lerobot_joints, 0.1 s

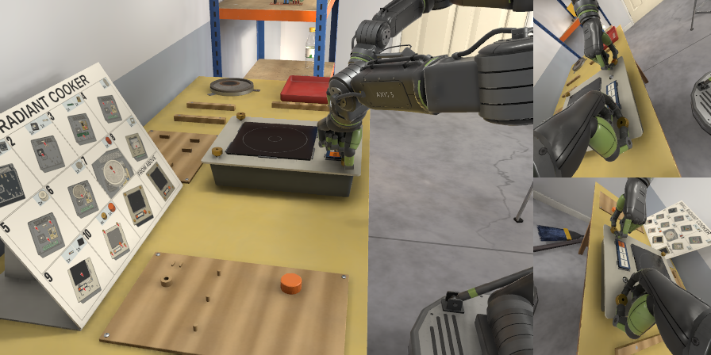R joints 85 47 -102 105 84 -39 -3, 471 -107 67, 0 0 -100, 48 87 0, 7, tips 17 31 106, 19 62 108, 6 45 63, -10 43 56, -22 42 51. L joints 88 44 -105 97 108 -42 -36, 471 106 68, -1 1 -100, -21 98 1, 7, tips 18 -31 106, 18 -63 108, 6 -45 62, -11 -42 56, -22 -41 51. Torso joints 352. Base. Camera 462 985 506, 17 -87 -47, -98 -19 0
{"right_j1.pos": 84.7, "right_j2.pos": 47.1, "right_j3.pos": -102.1, "right_j4.pos": 105.0, "right_j5.pos": 83.8, "right_j6.pos": -38.5, "right_j7.pos": -2.7, "right_grip.pos": 8, "right_thumb_x.pos": 17.3, "right_thumb_y.pos": 31.4, "right_thumb_z.pos": 106.0, "right_index_x.pos": 18.6, "right_index_y.pos": 62.5, "right_index_z.pos": 107.5, "right_middle_x.pos": 6.5, "right_middle_y.pos": 45.1, "right_middle_z.pos": 62.8, "right_ring_x.pos": -10.1, "right_ring_y.pos": 43.0, "right_ring_z.pos": 55.9, "right_little_x.pos": -21.8, "right_little_y.pos": 41.5, "right_little_z.pos": 50.9, "left_j1.pos": 87.9, "left_j2.pos": 43.9, "left_j3.pos": -105.2, "left_j4.pos": 97.1, "left_j5.pos": 108.0, "left_j6.pos": -41.7, "left_j7.pos": -36.4, "left_grip.pos": 8, "left_thumb_x.pos": 18.3, "left_thumb_y.pos": -31.3, "left_thumb_z.pos": 105.8, "left_index_x.pos": 17.7, "left_index_y.pos": -62.5, "left_index_z.pos": 107.9, "left_middle_x.pos": 6.2, "left_middle_y.pos": -44.6, "left_middle_z.pos": 62.4, "left_ring_x.pos": -10.5, "left_ring_y.pos": -42.4, "left_ring_z.pos": 55.9, "left_little_x.pos": -21.9, "left_little_y.pos": -41.5, "left_little_z.pos": 50.9, "t1.pos": 351.6, "forward.pos": 0.0, "left.pos": 0.0, "turn_left.pos": 0.0}

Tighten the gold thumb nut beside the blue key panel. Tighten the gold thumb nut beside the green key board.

{"right_j1.pos": 83.1, "right_j2.pos": 47.4, "right_j3.pos": -101.0, "right_j4.pos": 111.2, "right_j5.pos": 61.3, "right_j6.pos": -43.9, "right_j7.pos": 30.9, "right_grip.pos": 0, "right_thumb_x.pos": 17.8, "right_thumb_y.pos": 36.0, "right_thumb_z.pos": 104.1, "right_index_x.pos": 18.7, "right_index_y.pos": 57.2, "right_index_z.pos": 105.3, "right_middle_x.pos": 6.5, "right_middle_y.pos": 44.8, "right_middle_z.pos": 62.9, "right_ring_x.pos": -10.4, "right_ring_y.pos": 42.4, "right_ring_z.pos": 56.2, "right_little_x.pos": -21.1, "right_little_y.pos": 40.8, "right_little_z.pos": 51.6, "left_j1.pos": 84.0, "left_j2.pos": 40.2, "left_j3.pos": -99.5, "left_j4.pos": 88.3, "left_j5.pos": 118.3, "left_j6.pos": -54.4, "left_j7.pos": -61.1, "left_grip.pos": 0, "left_thumb_x.pos": 17.9, "left_thumb_y.pos": -33.8, "left_thumb_z.pos": 104.3, "left_index_x.pos": 19.0, "left_index_y.pos": -55.4, "left_index_z.pos": 105.2, "left_middle_x.pos": 6.1, "left_middle_y.pos": -44.1, "left_middle_z.pos": 62.8, "left_ring_x.pos": -10.8, "left_ring_y.pos": -42.7, "left_ring_z.pos": 55.5, "left_little_x.pos": -21.2, "left_little_y.pos": -41.0, "left_little_z.pos": 51.3, "t1.pos": 352.7, "forward.pos": 0.2, "left.pos": 0.1, "turn_left.pos": 0.0}
